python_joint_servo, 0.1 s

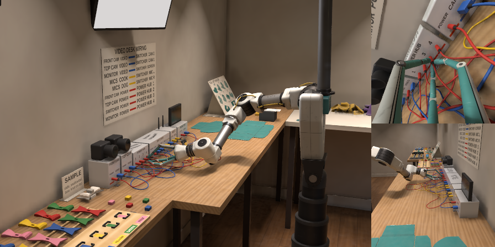R joints 83 25 -123 92 -10 -64 -58, 787 -24 39, 95 7 -30, -30 -3 -96, 7, tips 0 -14 200, 6 5 200, -7 4 199. Torso joints 343. Base. Camera -151 1937 717, 35 -91 -22, -93 -36 0
arm.servo_j([1.441, 0.432, -2.153, 1.597, -0.176, -1.112, -1.004])
arm.gripper.move(0.007)
arm.move_thumb(0.000, -0.014, 0.200)
arm.move_index(0.006, 0.005, 0.200)
arm.move_middle(-0.007, 0.004, 0.199)
torso.move(0.343)
base.move(0.000, 0.000, 0.000)

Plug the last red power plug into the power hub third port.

arm.servo_j([1.441, 0.429, -2.150, 1.585, -0.175, -1.105, -1.004])
arm.gripper.move(0.000)
arm.move_thumb(0.000, -0.010, 0.199)
arm.move_index(0.005, 0.002, 0.199)
arm.move_middle(-0.004, -0.002, 0.198)
